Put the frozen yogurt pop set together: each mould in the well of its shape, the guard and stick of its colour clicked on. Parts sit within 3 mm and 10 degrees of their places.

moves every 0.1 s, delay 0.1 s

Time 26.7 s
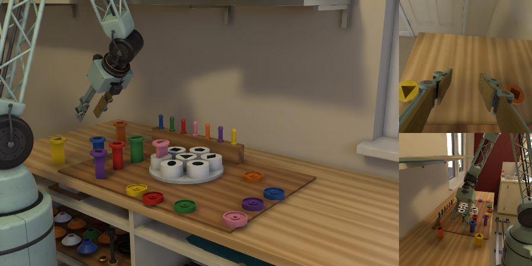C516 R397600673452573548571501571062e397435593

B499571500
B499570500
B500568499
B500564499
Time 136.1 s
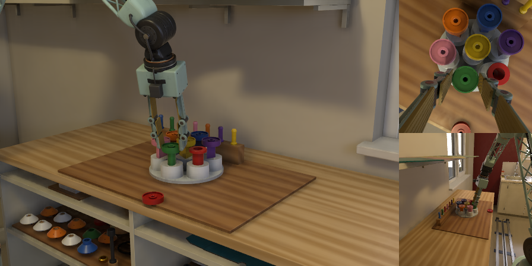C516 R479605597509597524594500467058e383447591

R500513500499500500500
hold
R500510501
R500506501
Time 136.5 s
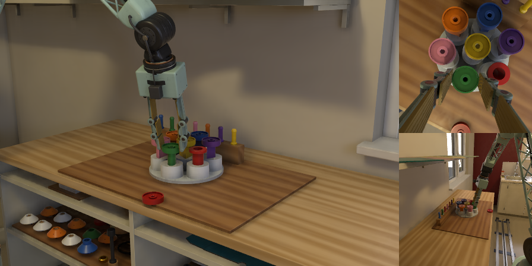C516 R479605597509597524594499467058e383447591

R500501501
R500496500
R500492500
R500492500
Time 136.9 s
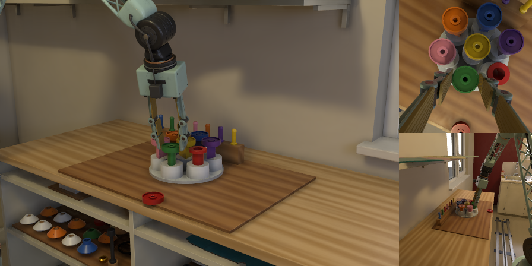C516 R479604597509597524594499467058e382446592

hold
hold
hold
R500504500
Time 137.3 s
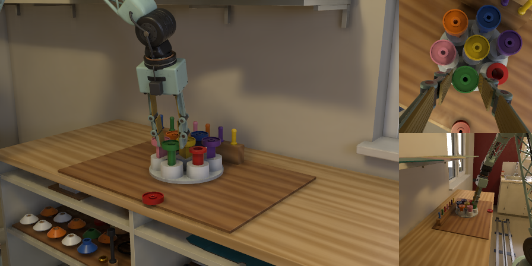C516 R479603597509597524594499467058e381446592

R500508500500500500510
R500508500500500500507
hold
hold
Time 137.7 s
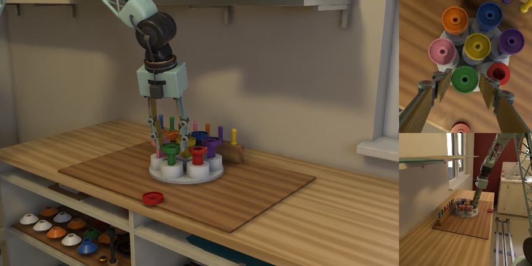C516 R479605597509597524594500467065e383447591

R500498500
R500493500
R499487498501500500507
R497485489502502499500
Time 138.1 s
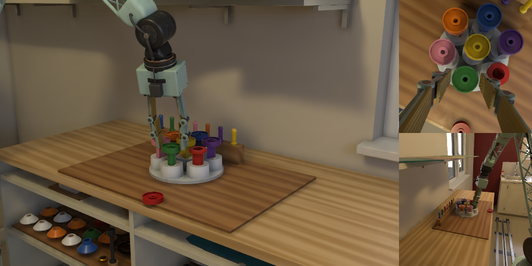C516 R479603596509597524594499467065e381446591

R494487478504504499500
R490494464507507498500
R487502454509509496500
R485510448511511495500
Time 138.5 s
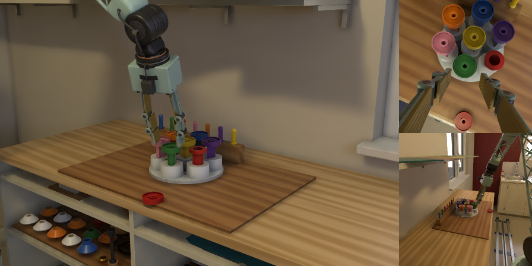C516 R475600583515594531591499459069e376444583

R484513448511512494500
R485519450511512494500
R485523453510512494500
R488531461508511495500
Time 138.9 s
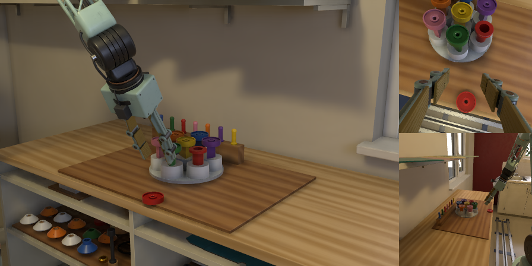C516 R469607563529586543583500444072e375447566

R490535471506509496500
R495531484503506497500
R498522494
R499510500
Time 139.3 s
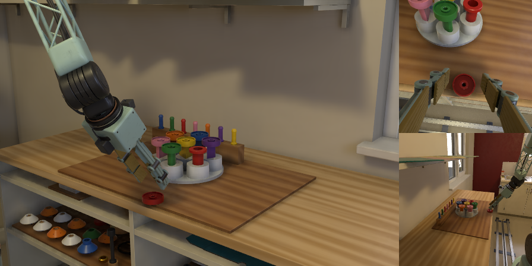C516 R467619554537581546577501437072e380454554

hold
hold
hold
R500507500499500501500
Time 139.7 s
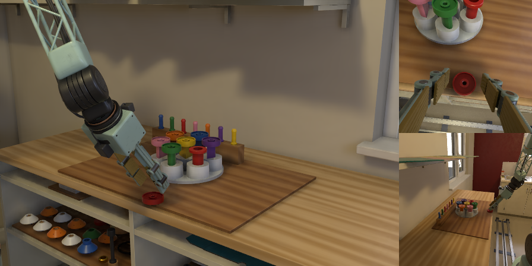C516 R467620555537582545577500437072e380454554

R500513500
R500517500499500501500
R500515500
R500511500
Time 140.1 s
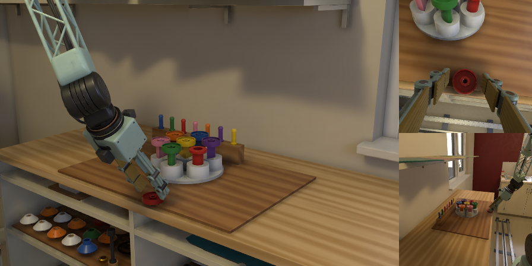C516 R467626555536582544578500437072e383456553

R500507499
hold
R500501500
R500501500500500500475
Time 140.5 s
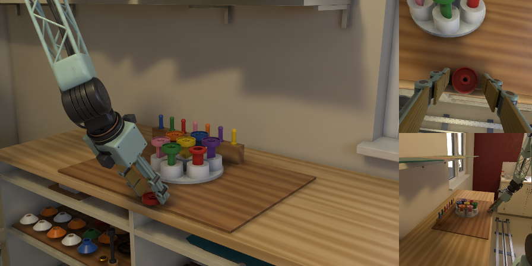C516 R467627554536582544577500437072e385457552

hold
R500500500
hold
hold
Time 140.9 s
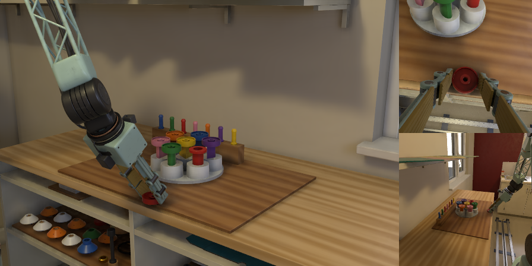C516 R467627555536582544577500437058e385457552

hold
R500499500500500500490
R500493500
R502486502
R508475510
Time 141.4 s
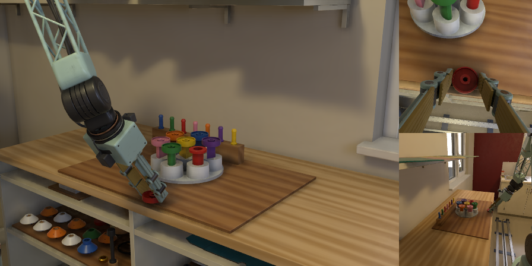C516 R467625555536582544577500437058e383456553

R516467520
R522464529
R526466534
R528469536
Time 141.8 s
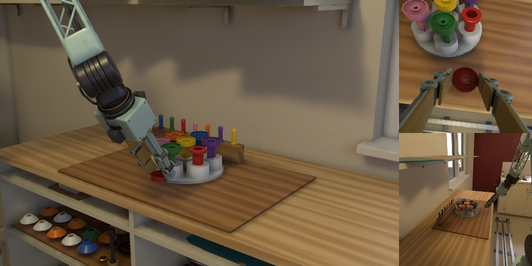C516 R475611565535583543577500437058e379450565

R529470537
R530472537502500498500
R530473538
R530475538
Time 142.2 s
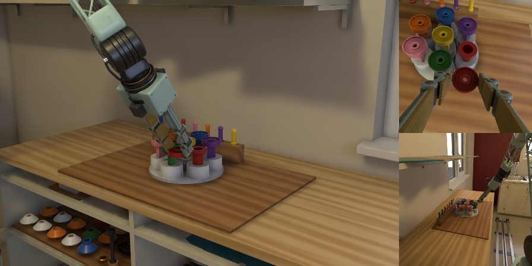C516 R487599581535583543577500437058e378447576

R529480537502500498500
R523490530
R517499522
R509508511
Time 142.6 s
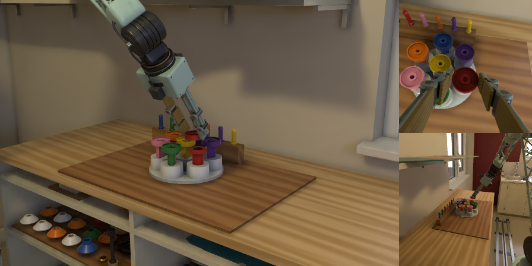C516 R496594594535583544578500437058e381447582

R504512504
R500509499
R499504499
hold
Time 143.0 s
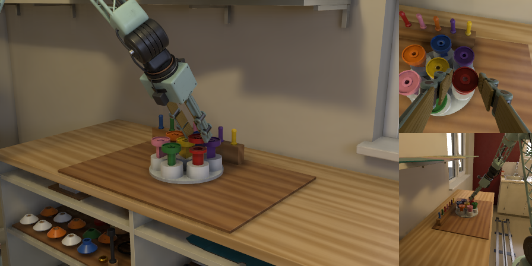C516 R497597594536582545577500437058e383448581

hold
R501505501
R501510501499500501500
R501514500
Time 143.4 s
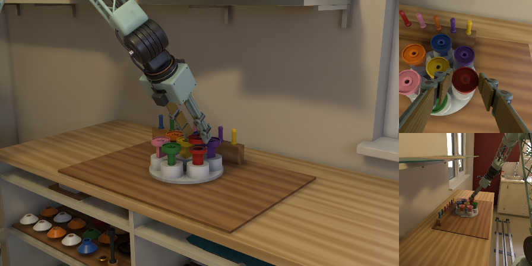C516 R498599595536582544577500437058e384449581

R500513500
R500510499
R500508500
R499506500
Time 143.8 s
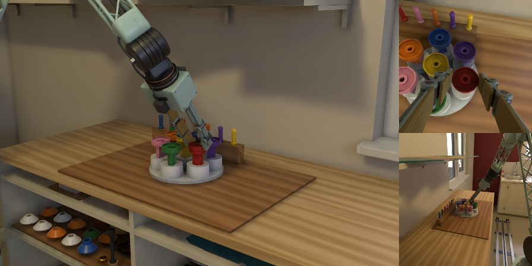C516 R497604594535582544577501437058e387451581

R500508500
R500509500
R500510500
R500512501
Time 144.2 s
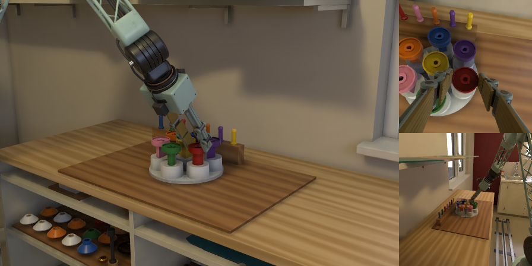C516 R497605594536582545577500437058e388451580

R500513501
R501514501
R501513501
R501508501
